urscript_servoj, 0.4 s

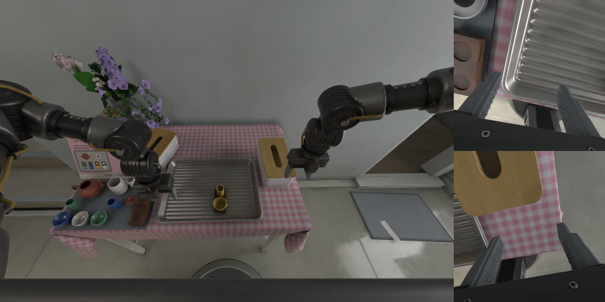R joints 107 35 -122 120 -64 1 -11, 451 -257 162, 0 0 -100, 4 -100 0, 68. L joints 93 34 -116 128 -68 -13 4, 392 233 103, 0 0 -100, 6 -100 0, 70. Torso joints 735. Base. Head 0 50. Camera 127 0 678, 64 0 -77, 0 -100 0
servoj([1.8624, 0.6196, -2.1326, 2.0948, -1.1164, 0.0221, -0.1972]) # right
rq_move(97) # right
servoj([1.6277, 0.5953, -2.0311, 2.2319, -1.1940, -0.2220, 0.0689]) # left
rq_move(92) # left
set_torso([0.735])
set_base([0.000, 0.000, 0.0000])
set_head([-0.0004, 0.8714])

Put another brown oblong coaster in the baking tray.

servoj([1.8615, 0.6206, -2.1334, 2.0927, -1.1159, 0.0220, -0.2002]) # right
servoj([1.6534, 0.8903, -2.0759, 2.2954, -1.2023, -0.2423, -0.2206]) # left
set_base([0.000, 0.000, -0.0003])
set_head([0.0013, 0.8716])
